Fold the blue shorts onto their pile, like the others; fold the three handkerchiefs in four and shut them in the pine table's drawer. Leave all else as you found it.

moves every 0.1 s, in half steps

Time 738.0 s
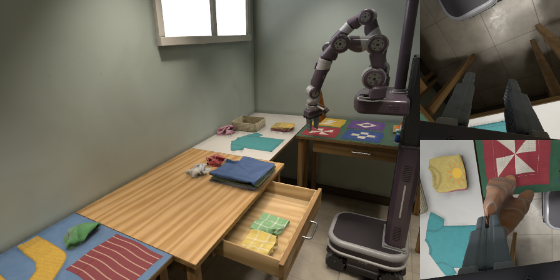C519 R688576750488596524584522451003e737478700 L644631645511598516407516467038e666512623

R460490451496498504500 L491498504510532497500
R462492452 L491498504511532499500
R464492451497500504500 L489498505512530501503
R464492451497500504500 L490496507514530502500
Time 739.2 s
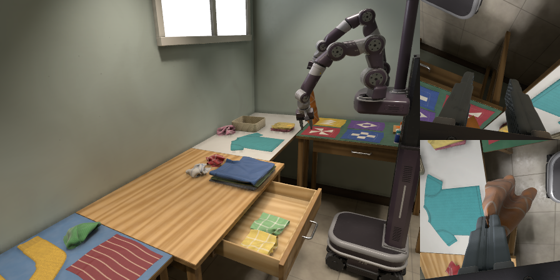C519 R663572719482597519583525451003e730479692 L637630649527590535409512539042e659521619

R470496454496500504500 L491498509517528503500
R473496460497500504500 L491496509514524502500
R479498466 L495496507514522502500e482512500
R485498474496498502500e491502496 L498498505512516501500e480504501
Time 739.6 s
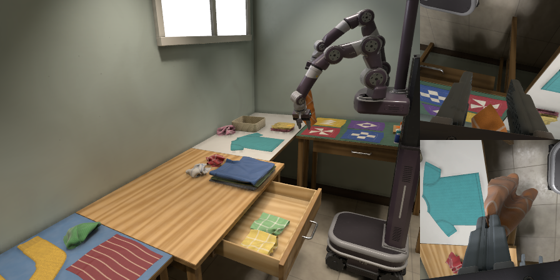C519 R657572711480596518583526451003e727480690 L635630651532586539417506556044e655524619

R491498482 L499498503507510501500
R498498492499500503500 L501498502503506501500
hold
R504498500
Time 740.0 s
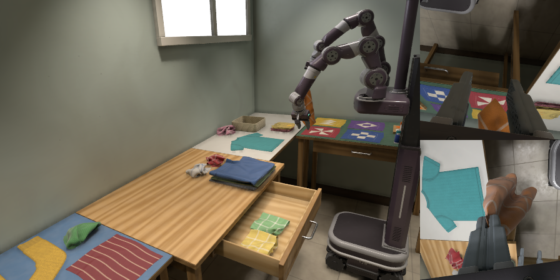C519 R655572708479596516583526451003e727480690 L634630652535585540422503562044e654525619

hold
hold
hold
R503500501
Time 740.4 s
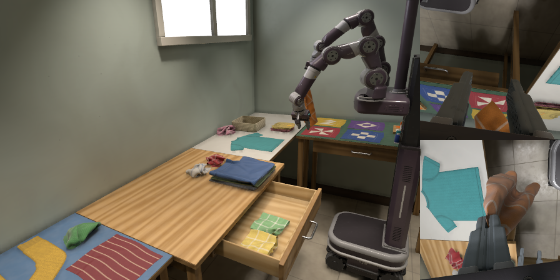C519 R655572708479596516583526451003e727480690 L634630652535585540421503562044e654525619

R504500503 L504498500
R504498503
hold
hold
